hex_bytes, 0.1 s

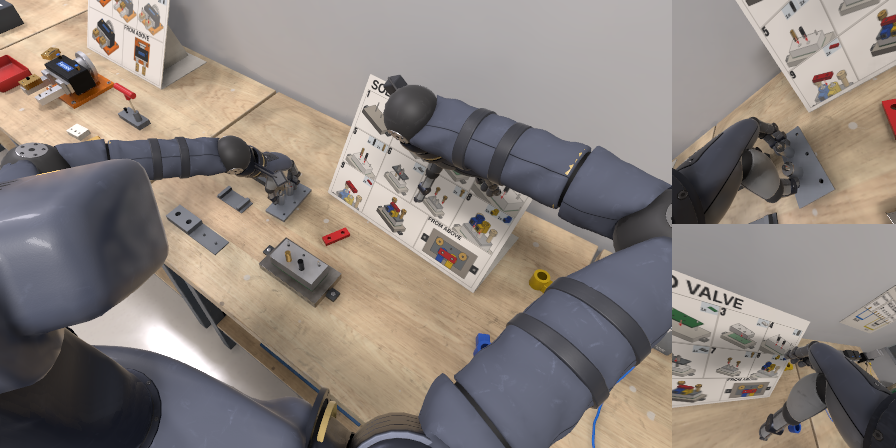R 184 547 492, 0 100 0, 96 0 28, 96, tips 15 -12 123, 21 106 124, 4 106 125, -13 107 122, -28 104 102. L -147 757 680, 0 100 0, -56 0 -83, 42, tips 15 -17 124, 24 -77 125, 6 -70 124, -10 -41 60, -21 -40 54. Base. Camera 799, -2 79 61, 100 3 0

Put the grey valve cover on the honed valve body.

80080080080080080000080080080080080080080080080080080080080080080084E85979B800801722B83800800800800800800800800800800800800800800800800800800
